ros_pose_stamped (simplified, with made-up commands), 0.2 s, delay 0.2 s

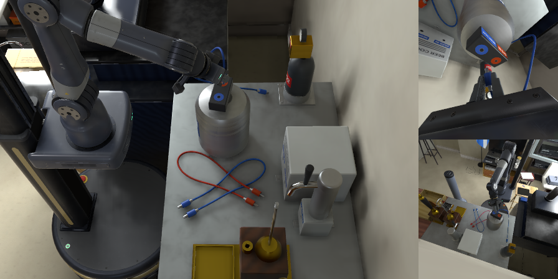R 492 49 1113, 42 42 -80, -78 62 -9, 16. Base. Camera 534 -818 2097, -6 55 -83, 100 4 -4
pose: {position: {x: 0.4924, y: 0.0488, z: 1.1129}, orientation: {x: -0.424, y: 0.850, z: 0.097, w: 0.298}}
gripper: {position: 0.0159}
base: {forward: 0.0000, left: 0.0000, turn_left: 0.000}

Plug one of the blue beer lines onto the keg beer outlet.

pose: {position: {x: 0.4889, y: 0.0228, z: 1.1014}, orientation: {x: -0.382, y: 0.863, z: 0.137, w: 0.300}}
gripper: {position: 0.0004}
base: {forward: 0.0000, left: -0.0002, turn_left: 0.000}
